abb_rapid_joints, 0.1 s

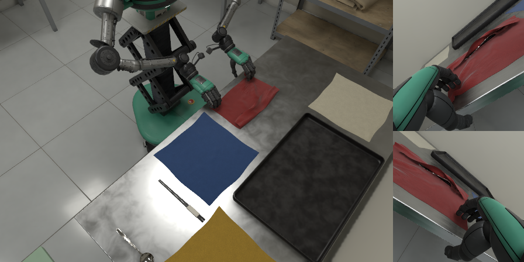R joints 53 50 -93 115 -15 -66 98, 470 -126 5, 38 0 -93, 93 1 38, 65, tips 15 7 124, 21 87 125, 4 87 125, -12 87 122, -28 89 109. L joints 44 43 -83 112 -16 -68 91, 476 88 6, 37 -2 -93, -93 -1 -37, 65, tips 15 -7 124, 21 -87 125, 4 -87 125, -13 -87 122, -28 -88 109. Torso joints 290. Base. Camera 1022 -824 1042, -39 42 -82, 73 68 0
T_ROB_R: MoveAbsJ [52.6,50.1,-93.2,114.9,-14.8,-65.8,98.0], vmax, fine, tool0;
T_ROB_R: g_MoveTo 64.8;
T_ROB_R: Set_thumb [14.6,7.0,124.4];
T_ROB_R: Set_index [21.4,86.8,125.4];
T_ROB_R: Set_middle [3.7,86.8,125.5];
T_ROB_R: Set_ring [-12.2,87.3,121.9];
T_ROB_R: Set_little [-27.9,89.3,109.2];
T_ROB_L: MoveAbsJ [44.1,43.0,-82.9,111.9,-15.5,-67.6,91.3], vmax, fine, tool0;
T_ROB_L: g_MoveTo 65.0;
T_ROB_L: Set_thumb [14.9,-6.9,124.2];
T_ROB_L: Set_index [21.1,-86.9,125.5];
T_ROB_L: Set_middle [3.6,-86.9,125.5];
T_ROB_L: Set_ring [-12.7,-87.2,121.7];
T_ROB_L: Set_little [-27.7,-88.4,109.5];
Set_torso [290.2];
Set_base [0.0,0.0,0.0];

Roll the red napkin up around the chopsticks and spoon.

T_ROB_R: MoveAbsJ [52.0,49.6,-93.3,114.0,-15.6,-65.4,98.6], vmax, fine, tool0;
T_ROB_R: g_MoveTo 65.3;
T_ROB_R: Set_thumb [14.7,7.5,124.4];
T_ROB_R: Set_index [21.3,87.0,125.4];
T_ROB_R: Set_middle [3.7,86.1,125.5];
T_ROB_R: Set_ring [-12.1,87.5,121.9];
T_ROB_R: Set_little [-27.5,88.9,109.4];
T_ROB_L: MoveAbsJ [44.6,42.7,-84.1,111.0,-16.0,-67.3,92.5], vmax, fine, tool0;
T_ROB_L: g_MoveTo 65.4;
T_ROB_L: Set_thumb [15.5,-7.4,124.2];
T_ROB_L: Set_index [21.1,-86.2,125.5];
T_ROB_L: Set_middle [3.7,-86.2,125.5];
T_ROB_L: Set_ring [-12.6,-86.5,121.7];
T_ROB_L: Set_little [-27.8,-89.0,109.5];
Set_base [0.0,0.1,0.0];
